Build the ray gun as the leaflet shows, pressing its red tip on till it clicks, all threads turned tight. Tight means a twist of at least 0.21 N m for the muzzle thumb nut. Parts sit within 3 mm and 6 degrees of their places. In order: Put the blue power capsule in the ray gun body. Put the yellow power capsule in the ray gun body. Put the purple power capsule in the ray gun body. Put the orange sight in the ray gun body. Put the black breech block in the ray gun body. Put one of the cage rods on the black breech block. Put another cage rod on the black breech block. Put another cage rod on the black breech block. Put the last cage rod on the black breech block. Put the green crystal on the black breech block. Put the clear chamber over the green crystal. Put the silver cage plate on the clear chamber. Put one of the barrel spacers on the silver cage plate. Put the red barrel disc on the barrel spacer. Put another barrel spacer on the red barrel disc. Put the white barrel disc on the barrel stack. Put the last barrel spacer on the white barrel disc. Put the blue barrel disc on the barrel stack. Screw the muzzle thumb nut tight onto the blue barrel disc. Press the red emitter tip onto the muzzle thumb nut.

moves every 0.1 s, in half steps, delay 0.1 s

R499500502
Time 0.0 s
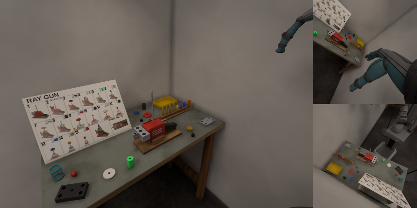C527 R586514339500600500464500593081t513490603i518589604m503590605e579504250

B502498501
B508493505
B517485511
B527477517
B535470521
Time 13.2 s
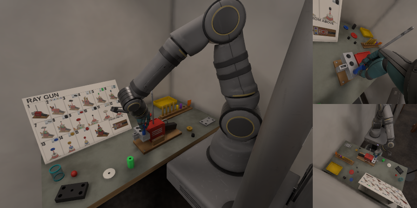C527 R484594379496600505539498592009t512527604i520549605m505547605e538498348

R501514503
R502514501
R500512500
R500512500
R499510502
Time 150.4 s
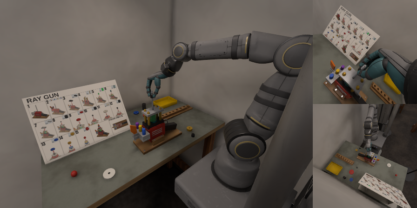C527 R493563397481596482427498568011t513526604i520548606m505549605e585517341

R500532500499500502500
R500558500
R499576502501500503500
R501576503
R501564503
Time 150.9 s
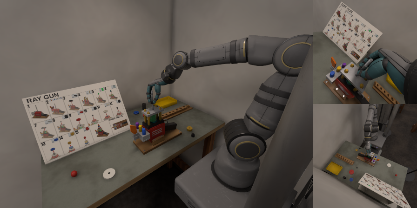C527 R493572396480596482427498568011t513526604i520548606m505549605e585517341

R502540501
Rt500511497i498492497m501495498
hold
hold
R499500502
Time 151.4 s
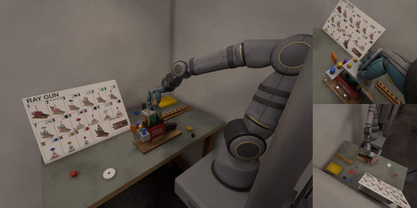C527 R493579396479596482427497568011t512525605i519548606m506550605e584517342

Rt501508498i500495498m499497499
Rt500504499i500498499m500499499
R499500502499498502500t500501500i499500500m500499500
Rt500499500i499501500m500501500
Rt500499500i499502500m500502500
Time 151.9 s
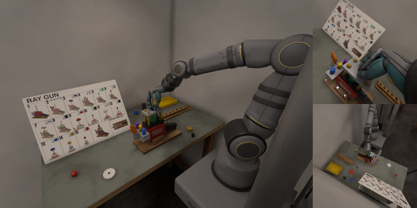C527 R493579396479596482426497568013t512524605i519549606m506550605e584517342

R502490501500502500500t500498500i500502500m500502500
R501472503t500497500i500503500m500503500
R514458519502506496500t501492500i500511500m500509500
R535458550506516492500t501488500i501515500m500514500
R554482582510524487500t501484500i501519500m500517500
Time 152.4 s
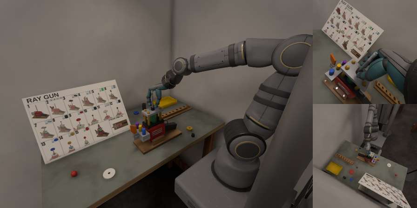C527 R494575398479596482428497569025t512519605i519556606m506557605e585517342

R564520605514532482500t500483500i501519500m500518500
R558558618513534479500t500482500i500518500m500518500
R546580626513536479500i500513500m499514500
R528592629511534479500i500507499
R507598631510532481500
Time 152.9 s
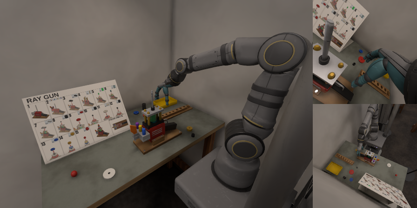C527 R505581419489599494444499583074t512495605i520582606m506582606e577515342

R484600630510528482500
R459600626509524484500i500501500
R437598619507520488500
R417594608507514490500
R402590597505510493500
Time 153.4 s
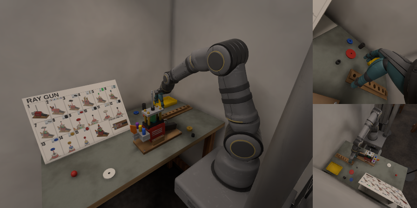C527 R500600444500600500459500591077t512494605i520584605m505584605e549519356

R392586586503506497500
R401578569503504499500
R427570545
R455552524
R478532510
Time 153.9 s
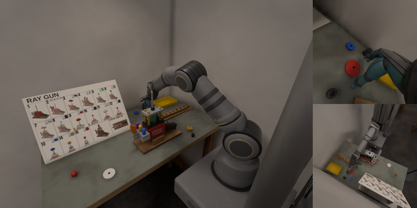C527 R483616458503600501463500593077t512494605i520584605m505584605e528536371

hold
hold
hold
hold
R500516500t500504500i500495500m500495500
R500530500
